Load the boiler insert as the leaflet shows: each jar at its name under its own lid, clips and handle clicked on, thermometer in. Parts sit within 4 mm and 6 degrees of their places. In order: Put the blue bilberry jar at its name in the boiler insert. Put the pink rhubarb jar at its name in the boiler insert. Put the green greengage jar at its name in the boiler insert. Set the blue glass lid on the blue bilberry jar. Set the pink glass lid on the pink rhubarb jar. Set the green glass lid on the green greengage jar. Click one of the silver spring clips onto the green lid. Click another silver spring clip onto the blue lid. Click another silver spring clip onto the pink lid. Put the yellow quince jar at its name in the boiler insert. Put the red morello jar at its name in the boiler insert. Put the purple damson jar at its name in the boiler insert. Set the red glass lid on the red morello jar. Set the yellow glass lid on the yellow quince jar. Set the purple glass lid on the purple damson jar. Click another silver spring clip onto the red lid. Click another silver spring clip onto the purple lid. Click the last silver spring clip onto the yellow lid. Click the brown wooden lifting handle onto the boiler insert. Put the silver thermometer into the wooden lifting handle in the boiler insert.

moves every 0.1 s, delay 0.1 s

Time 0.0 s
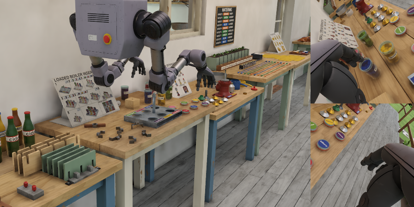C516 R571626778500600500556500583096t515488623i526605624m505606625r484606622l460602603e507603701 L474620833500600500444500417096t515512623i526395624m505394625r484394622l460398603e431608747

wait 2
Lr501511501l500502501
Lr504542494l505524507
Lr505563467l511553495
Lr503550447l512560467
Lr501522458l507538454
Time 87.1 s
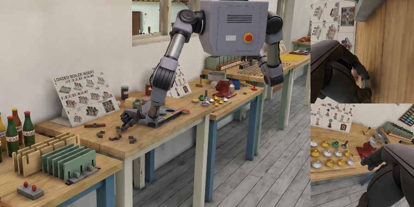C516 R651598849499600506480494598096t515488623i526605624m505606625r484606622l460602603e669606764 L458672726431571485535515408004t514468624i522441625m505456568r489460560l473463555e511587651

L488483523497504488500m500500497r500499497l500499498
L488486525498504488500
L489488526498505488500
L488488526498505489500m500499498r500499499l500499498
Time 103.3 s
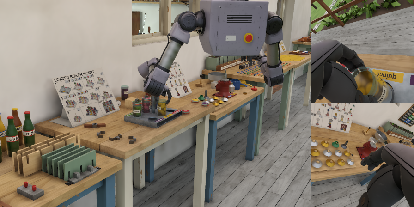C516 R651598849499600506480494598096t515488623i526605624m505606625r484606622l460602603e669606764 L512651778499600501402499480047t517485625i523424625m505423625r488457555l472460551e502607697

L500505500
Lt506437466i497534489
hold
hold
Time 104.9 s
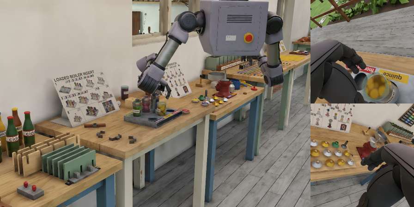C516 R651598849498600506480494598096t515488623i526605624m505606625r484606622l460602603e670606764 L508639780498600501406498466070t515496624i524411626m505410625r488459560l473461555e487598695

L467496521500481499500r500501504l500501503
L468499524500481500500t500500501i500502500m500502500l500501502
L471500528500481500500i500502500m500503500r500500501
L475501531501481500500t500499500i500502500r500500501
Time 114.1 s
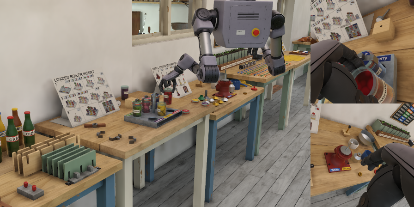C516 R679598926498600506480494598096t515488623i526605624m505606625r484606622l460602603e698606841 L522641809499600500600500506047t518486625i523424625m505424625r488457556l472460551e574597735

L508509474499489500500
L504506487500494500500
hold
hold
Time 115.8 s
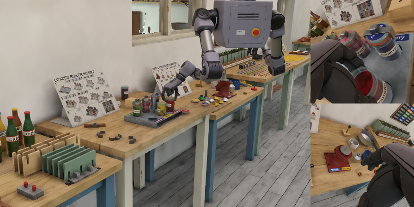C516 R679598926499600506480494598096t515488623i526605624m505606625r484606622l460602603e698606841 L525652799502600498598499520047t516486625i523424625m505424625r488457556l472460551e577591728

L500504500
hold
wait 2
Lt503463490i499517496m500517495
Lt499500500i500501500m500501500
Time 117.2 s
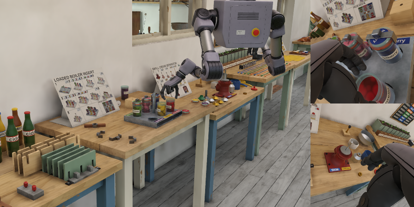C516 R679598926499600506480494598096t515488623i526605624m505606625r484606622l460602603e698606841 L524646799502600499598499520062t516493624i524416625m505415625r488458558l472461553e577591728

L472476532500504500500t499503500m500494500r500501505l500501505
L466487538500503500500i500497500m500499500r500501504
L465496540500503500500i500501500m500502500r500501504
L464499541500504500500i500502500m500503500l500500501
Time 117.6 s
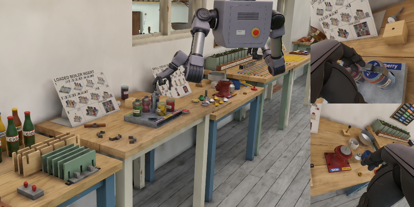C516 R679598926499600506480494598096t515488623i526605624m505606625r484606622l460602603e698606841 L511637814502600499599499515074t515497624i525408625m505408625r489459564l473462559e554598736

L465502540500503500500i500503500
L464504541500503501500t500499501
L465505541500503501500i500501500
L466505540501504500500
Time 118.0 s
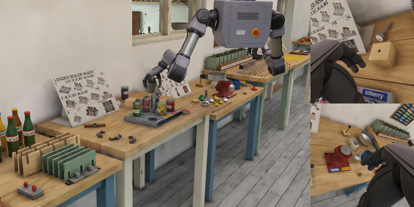C516 R679598926499600506480494598096t515488623i526605624m505606625r484606622l460602603e698606841 L494638834501600498600499509071t515496625i524411625m505410625r489460566l473462559e529601756

L466505540501504500500
L465505541501503501500
L465505541501503501500
L465506540500504501500
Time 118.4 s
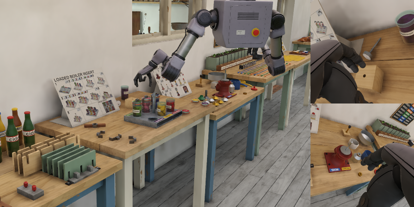C516 R679598926499600506480493598096t515488623i526605624m505606625r484606622l460602603e698606841 L480640850501600499600499505070t515496625i524411625m505410625r489460566l473462559e524602769

L466506539500504501500
L466506541501503501500
L466505541501503501500
L467506541501504501500
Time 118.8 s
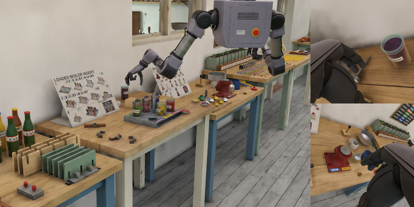C516 R679598926499600506480493598096t515488623i526605624m505606625r484606622l460602603e698606841 L465642867501600499600499500070t515496625i524411625m505410625r489460566l473462559e521603789

L467506540500504501500
L469506537500504501500
L475505531
L484504522501502501500
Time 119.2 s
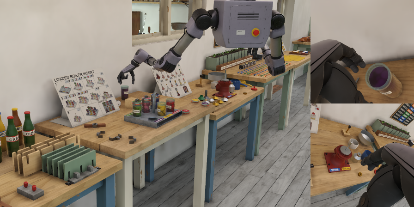C516 R679598926499600506480493598096t515488623i526605624m505606625r484606622l460602603e698606841 L450644884501600499600499495070t515496625i524411625m505410625r489460566l473462559e520598812

L493503511
hold
L501502500
hold
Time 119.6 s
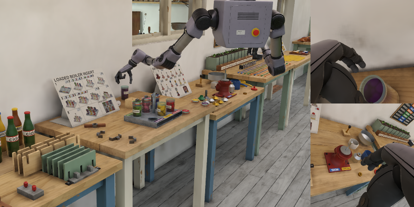C516 R679598926499600506480494598096t515488623i526605624m505606625r484606622l460602603e698606841 L447645888501600500600499494070t515496625i524411625m505410625r489460566l473462559e520595820

L501503501i500502500m500502500
L501517501t500497500i500505500m500505500
L501530500500500501500m500505500
L501526500i500505500m500505500
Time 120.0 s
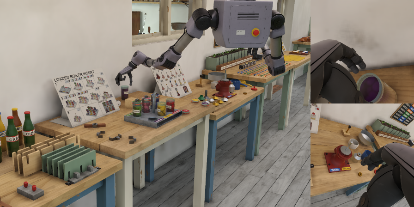C516 R679598926499600506480494598096t515488623i526605624m505606625r484606622l460602603e698606841 L447650888500600500600500494066t515494625i524414625m505413625r489460566l473462559e521595821

L500513500t500497500i500505500m500505500
L499505500i500505500m500505500
Lt500497500i500505500m500505500
Lt500497500i500505500m500505500
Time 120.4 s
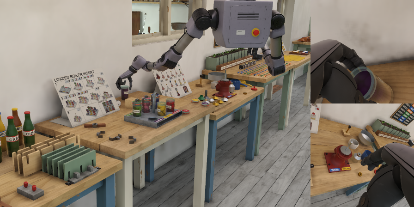C516 R679598926499600506480494598096t515488623i526605624m505606625r484606622l460602603e698606841 L447656888500600500600500494056t515491625i523420625m505420625r489460566l473462559e522595823

Lt500497500i500505500m500500499
Lt500496500i500505500m500499500
Lt500496500i500500499
Lt501477497i499512498m500512498r500500499l500500499
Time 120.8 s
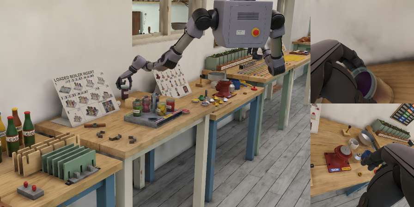C516 R679598926499600506480494598096t515488623i526605624m505606625r484606622l460602603e698606841 L447656888500600500600500494052t515489625i523423626m505420625r489460566l473462559e522595823

L501501500t504454485i498525493m500524492r500500497l500500497
Lt507440470i497535488m500532486
L500499500m500531487r500500497
L500493499t509440469i497537487m500535486r500500497l500500498
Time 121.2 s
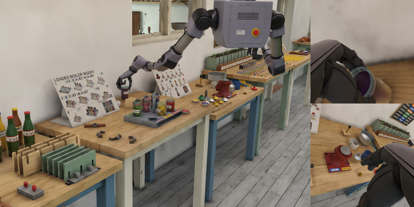C516 R679598926499600506480494598096t515488623i526605624m505606625r484606622l460602603e698606841 L447656888500600500600500494046t514484624i523424625m505422625r489460563l473462557e523595823

L501485499l500500498
L504478496t511439468m500534486r500500497l500500498
L509473493t511438467i497534488l500500498
L513470489r500499497l500499498
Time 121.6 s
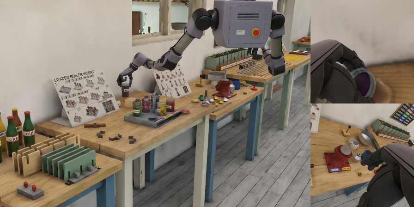C516 R679598926499600506480494598096t515488623i526605624m505606625r484606622l460602603e698606841 L449649887500600500600500494046t512486625i523426625m505423625r489459560l473462555e522596819

L514468488
L515467487
L516467487r500499498l500499498
L513472489
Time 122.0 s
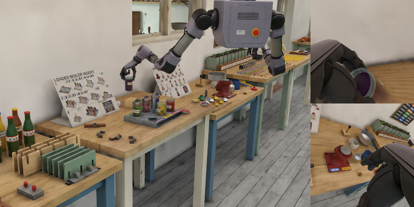C516 R679598926498600506480494598096t515488623i526605624m505606625r484606622l460602603e698606841 L456636881499600500600501494046t512486625i523426625m505423625r488458557l473461553e520599809

L509479493
L504488496
Lt512438466i497534487r500499500l500499500
L500499500
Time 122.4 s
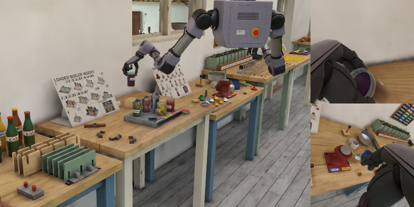C516 R679598926499600506480494598096t515488623i526605624m505606625r484606622l460602603e698606841 L459628878500600500600500494046t512486625i523426625m505423625r488458556l472461551e518599804

hold
B499501501
B492502506
B480505515
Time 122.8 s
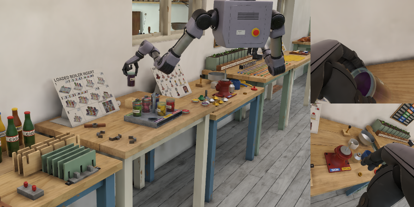C516 R679598926499600506480493598096t515488623i526605624m505606625r484606622l460602603e697606841 L459628878500600500600500494046t514486625i523426625m505424625r488457556l472460551e517599803

B466509525
B455512534
B447513541
B442514544
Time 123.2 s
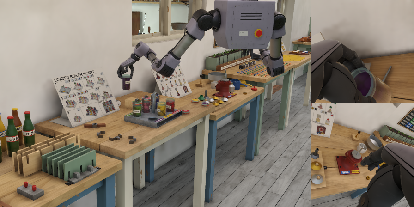C516 R666598914498600506472494596096t515488623i526605624m505606625r484606622l460602603e693606833 L451628848500600500600500502046t514486625i523426625m505424625r488457556l472460551e516599783

B442514544
B447513540
B454511536
B465509527
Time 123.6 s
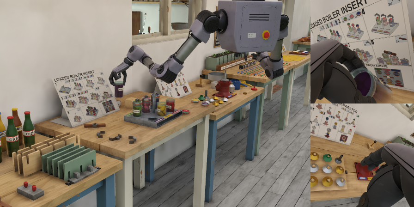C516 R649599893497600506460494591096t515488623i526605624m505606625r484606622l460602603e686606816 L445629799500600500599500515046t514486625i523426625m505424625r488457556l472460551e517599742

B478506518
B492502507
hold
hold
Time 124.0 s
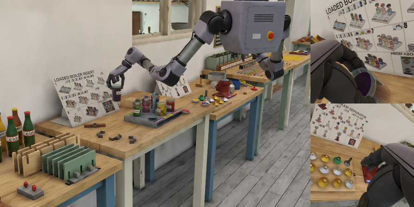C516 R644598886497600506456494589096t515488623i526605624m505606625r484606622l460602603e684606809 L444628783500600500598500519046t514486625i523426625m505424625r488457556l472460551e520599726

hold
hold
hold
L510503481500502500500
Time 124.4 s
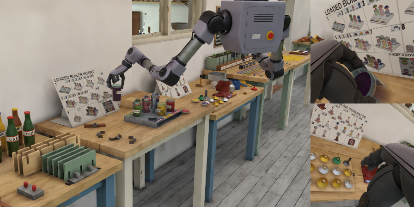C516 R644598886497600506456494589096t515488623i526605624m505606625r484606622l460602603e684606809 L444629783500600500598500519046t514486625i523426625m505424625r488457556l472460551e520599726

L520508461500504500500
L525511450499506500500
L524510454500506500500
L525509459500505499500
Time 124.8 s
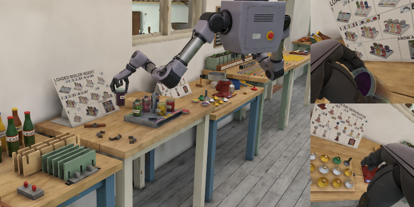C516 R644598886497600506456494589096t515488623i526605624m505606625r484606622l460602603e684606809 L452632767499600500599501513046t514486625i523426625m505424625r488457556l472460551e519596704

L528509463500505499500
L536510473500505499500t511438466m500532486
L544512483500505499500
L550512495500506499500
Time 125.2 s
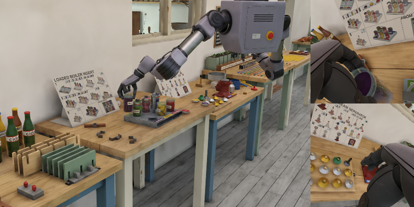C516 R644599886497600505456494589096t515488623i526605624m505606625r484606622l460602603e684606809 L466637753499600500600501506046t516486625i523426625m505424625r488457556l472460551e517580678

L551511504500506499500
L552511510500505499500
L550510511500505499500
L540508509500504500500
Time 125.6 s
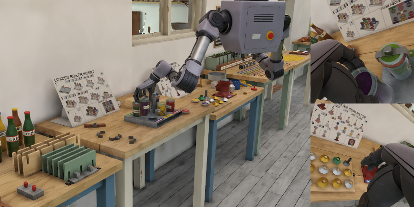C516 R644598886497600506456494589096t515488623i526605624m505606625r484606622l460602603e684606809 L489642755500600500600500498046t519486625i523426625m505425625r488457556l472460551e539595676

L529506506500503500500
L516503503
Lt505437466m500530487
hold
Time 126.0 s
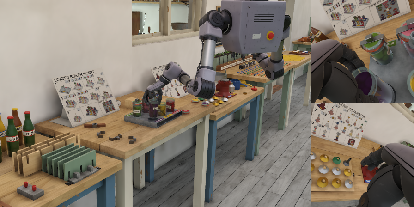C516 R644598886497600506456494589096t515488623i526605624m505606625r484606622l460602603e684606809 L499645757500600500600500494046t518486625i523426625m505425625r488457556l472460551e561605682

hold
hold
hold
hold
L500499501
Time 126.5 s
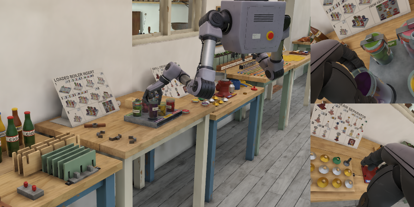C516 R644598886497600506456494589096t515488623i526605624m505606625r484606622l460602603e684606809 L499645757500600500600500494046t515486625i523426625m505424625r488457556l472460551e560605682

hold
hold
hold
L498502502499501500500
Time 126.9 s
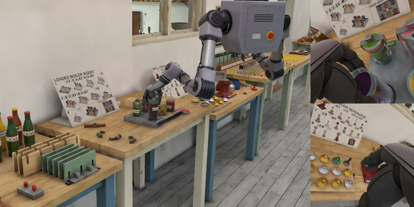C516 R644598886497600506456494589096t515488623i526605624m505606625r484606622l460602603e684606809 L499645758500600500600500494046t515486625i523426625m505424625r488457556l472460551e561605683

L497508503
L498515502499500500500
L500519500
L500516500
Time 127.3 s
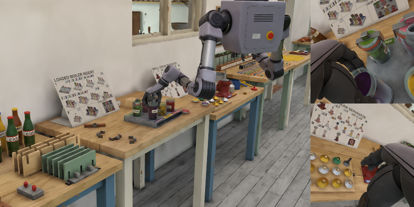C516 R644598886497600506456494589096t515488623i526605624m505606625r484606622l460602603e684606809 L498650758500600498600500493046t515486625i523426625m505424625r488457556l472460551e562606685

L500510500
hold
L500500500
hold
hold
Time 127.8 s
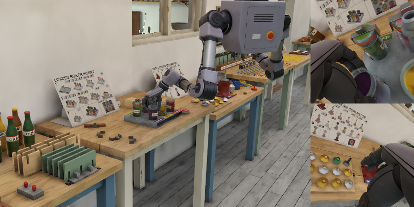C516 R644598886497600506456494589096t515488623i526605624m505606625r484606622l460602603e684606809 L498654758500600498600500493046t515486625i523426625m505424625r488457556l472460551e564607686

Lt504463490i499518496m500517495
Lt500501500i500501500m500501500
Li500499500m500501500
L500499500m500500499
Lt500499500m500499500
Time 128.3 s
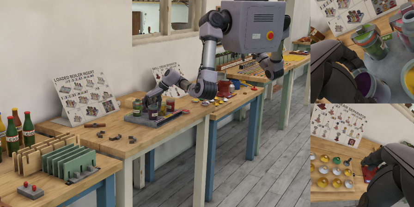C516 R644598886497600506456494589096t515488623i526605624m505606625r484606622l460602603e684606809 L498654758500600498600500493051t515489625i523424626m505423626r488457556l472460551e564607685

L500497500t500499500i500499500
L500486500t500503499i500496500m500496500
L500473500t501505499i501492500m500492500r500502504l500502504
L500461500t501505499i501488499m500488499r500501505l501502505
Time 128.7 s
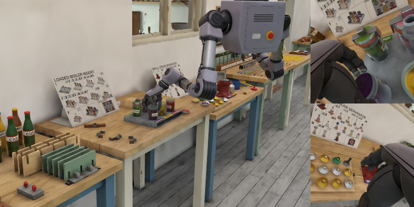C516 R644598886497600506456494589096t515488623i526605624m505606625r484606622l460602603e684606809 L499651758500600499600500493055t515490625i523422626m505420626r488457556l472460551e563607685

L500457500t500505499i501489499m500489499r500501505l501502506
L500472500t500504500i501493500r500501505l500501504
L500490500t500502500i500498500m500498500r500501505l500500503
Li500501500m500501500r500501504l500500502
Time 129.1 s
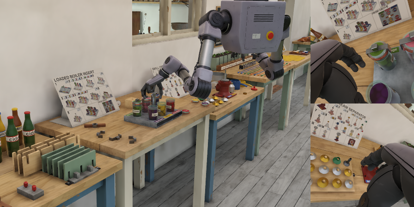C516 R644598886497600506456494589096t515488623i526605624m505606625r484606622l460602603e684606809 L498636758500600499600500493073t515496624i525409625m505407625r488459562l473462558e556605683

Lt500499500i500502500m500503500
Lm500503500 B500499499
B500493496
B498483491
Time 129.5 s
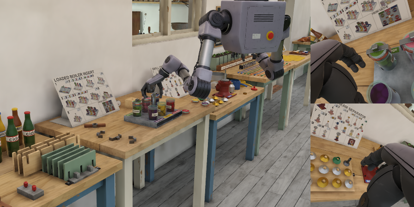C516 R645599886497600506456494590096t515488623i526605624m505606625r484606622l460602603e685606809 L499635759500600498600500493072t515497624i524410625m505410625r489460566l473462559e556605684

B496471485
B494460478
B492451473
B491444470
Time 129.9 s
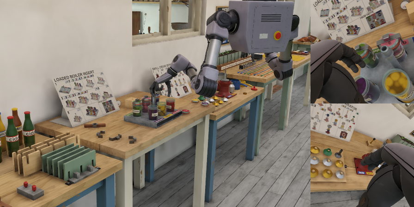C516 R670598890497600506462493592096t515488623i526605624m505606625r484606622l460602603e705606810 L517635772500600498599500487071t515497624i524410625m505410625r489460566l473462559e569605694

B490439467
B490437466
B490438466
B490440467
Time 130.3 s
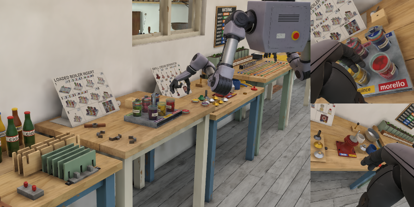C516 R707598892498600506470493595096t515488623i526605624m505606625r484606622l460602603e731606810 L544635788500600498598500478071t515497624i524410625m505410625r489460566l473462559e585605704

B491446470
B493455475
B494463480
B496473485
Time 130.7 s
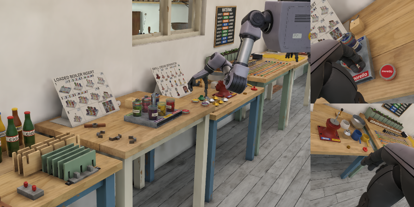C516 R743598891498600506479493597096t515488623i526605624m505606625r484606622l460602603e760606806 L571635802500600498595500469071t515497624i524410625m505410625r489460566l473462559e606605715

B498485492
hold
hold
hold
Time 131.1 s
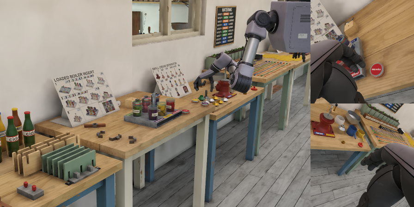C516 R751598890498600506481493598096t515488623i526605624m505606625r484606622l460602603e770606805 L577635805499600498595500468071t515497624i524410625m505410625r489460566l473462559e613605718

hold
hold
L486516505500496500500
L472533510500492500500
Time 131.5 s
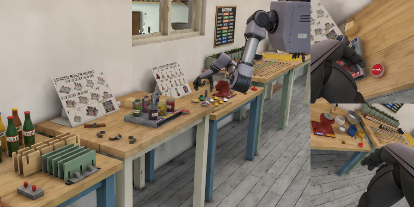C516 R751598890499600506481494598096t515488623i526605624m505606625r484606622l460602603e769606805 L576636805500600499595500468071t515497624i524410625m505410625r489460566l473462559e612605717

L466538513501490500500
L466539512501490500500
L467538512501490500500
L467538512501490501500
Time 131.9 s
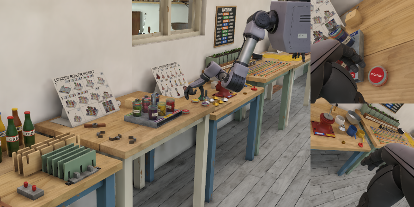C516 R751598890499600506481494598096t515488623i526605624m505606625r484606622l460602603e769606805 L562653810501600499598499482071t515497624i524410625m505410625r489460566l473462559e606605724

L473531510501492501500
L481522507501495501500
L489512504500497501500
L497504501
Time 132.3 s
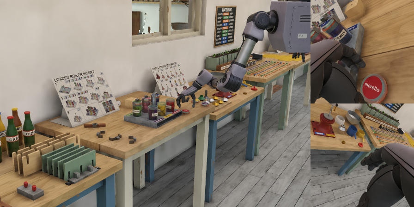C516 R751598890499600506481494598096t515488623i526605624m505606625r484606622l460602603e769606805 L551665814500600500600500493071t515497624i524410625m505410625r489460566l473462559e605608735

hold
hold
hold
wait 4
L499513500500500499500t500495500i500505500m500504500
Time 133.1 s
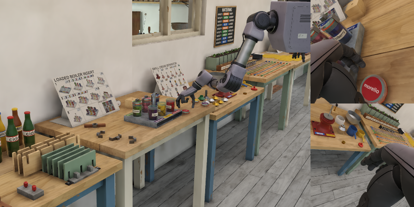C516 R751598890499600506481494598096t515488623i526605624m505606625r484606622l460602603e769606805 L551665814499600500600501493071t515497624i524410625m505410625r489460566l473462559e605608735

L499524501t500493500i499506500m500505500
L500520501i499506500m500505500
L500509501501500500500t500494500i499506500m500505500
L499503500t500495500i499505500m500505500
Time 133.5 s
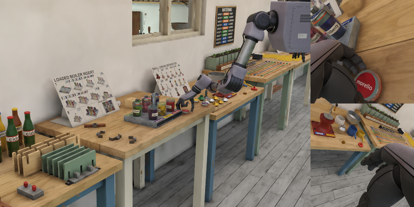C516 R751598890499600506481494598096t515488623i526605624m505606625r484606622l460602603e769606805 L551673814501600500600499493059t515490624i524417625m505415625r489460566l473462559e607609738

Lt500495500i500505500m500505500
Lt500500501i500500501m500505500
Lt501476497i499511499m500511498r500500499l500500499
Lt504453485i498524495m500522494r500500497l500500497
Lt507438469i497533490m500530488
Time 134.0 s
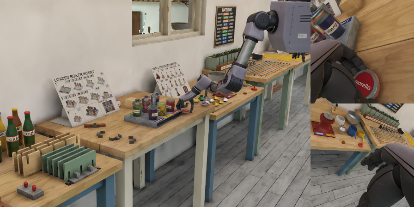C516 R751598890499600506481494598096t515488623i526605624m505606625r484606622l460602603e769606805 L551673814501600500600499493051t515486625i523421626m505420625r489460565l473462559e607609738

Lm500531488r500500497
Lt509439467i497536488m500534486r500500497l500500498
L500501499l500500498
L500500499i497535489r500500497l500500498
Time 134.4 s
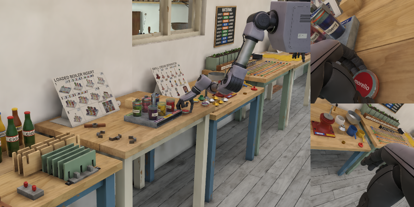C516 R751598890499600506481494598096t515488623i526605624m505606625r484606622l460602603e769606805 L551673814500600500600500493049t512485625i523422625m505420625r489460561l473462555e607609738

L500495499t512438467l500500498
L500487500500499500500t512438466i497534489r500499497l500499498
L498469500500493500500
L496453499500488500500
